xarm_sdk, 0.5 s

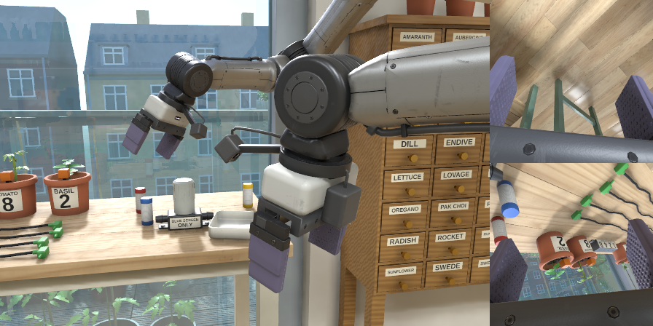R 479 -490 203, 46 -24 -86, 78 57 26, 94. L 445 4 152, 2 -20 -98, -94 -33 5, 94. Base. Camera 680 338 331, -45 -87 -19, -89 46 -1
right.set_servo_cartesian([478.6, -489.8, 203.5, 163.3, 26.4, 118.3])
right.set_gripper_position(850)
left.set_servo_cartesian([445.4, 4.5, 152.3, 177.2, -11.4, -70.3])
left.set_gripper_position(850)
base.move(0.0, 0.0, 0.0)

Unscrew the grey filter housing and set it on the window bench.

right.set_servo_cartesian([452.2, -507.4, 193.6, 153.0, 1.2, 61.4])
left.set_servo_cartesian([445.4, 4.4, 152.2, 177.2, -11.4, -70.3])
base.move(-0.1, 0.0, 0.0)
